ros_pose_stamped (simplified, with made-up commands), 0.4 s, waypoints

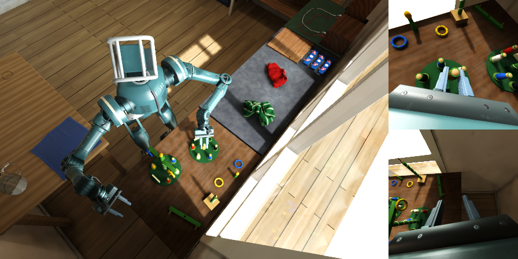R 493 -441 327, 63 21 -75, 31 -95 0, 46. L 461 90 112, 53 -38 -76, -58 -81 0, 23. Base. Camera 735 -302 1322, -30 32 -90, 67 74 4
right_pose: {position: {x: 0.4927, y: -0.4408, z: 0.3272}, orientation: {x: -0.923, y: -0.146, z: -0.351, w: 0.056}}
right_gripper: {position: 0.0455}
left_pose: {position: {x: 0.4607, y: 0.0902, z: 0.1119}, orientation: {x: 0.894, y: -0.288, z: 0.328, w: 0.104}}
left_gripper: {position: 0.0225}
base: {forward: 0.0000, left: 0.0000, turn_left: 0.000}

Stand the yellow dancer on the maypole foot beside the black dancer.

right_pose: {position: {x: 0.4925, y: -0.4407, z: 0.3273}, orientation: {x: -0.923, y: -0.145, z: -0.352, w: 0.055}}
left_pose: {position: {x: 0.4042, y: 0.1939, z: 0.0844}, orientation: {x: 0.907, y: -0.246, z: 0.330, w: 0.086}}
left_gripper: {position: 0.0000}
